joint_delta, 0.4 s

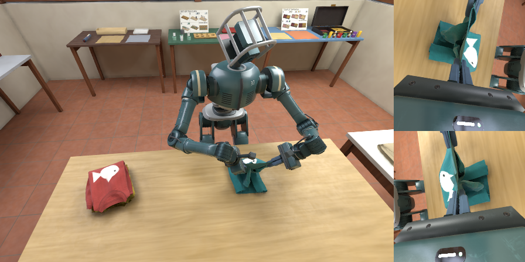R joints 56 25 -42 90 -91 98 -31, 466 -52 138, -19 58 -79, 97 0 -24, 4. L joints 56 26 -40 89 -90 101 -34, 471 78 137, -20 -57 -79, -97 0 25, 4. Torso joints 344. Base. Camera 926 -335 842, -71 10 -70, 13 99 1

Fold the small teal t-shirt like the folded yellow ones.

R506474484412501502458496 L508477483412499504460499 B500500500
